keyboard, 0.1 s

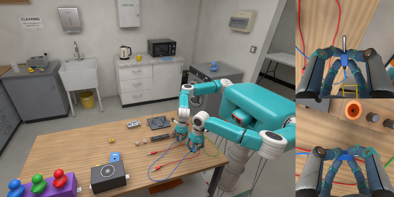R 217 785 788, -1 100 1, 98 1 -20, 17, tips 0 -14 121, 16 0 122, 0 16 123, -16 0 122. L 263 710 629, -3 100 -2, 98 2 -21, 17, tips 0 14 122, 16 0 122, 0 -16 123, -16 0 122. Base. Camera 829, 0 51 86, 100 1 0

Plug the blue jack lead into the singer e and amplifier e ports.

R> a9 r15 s6 j1 x15 L> a13 r5 s9 j1 x15 index 0 0 -1 middle 0 0 -1 ring 0 -1 -1
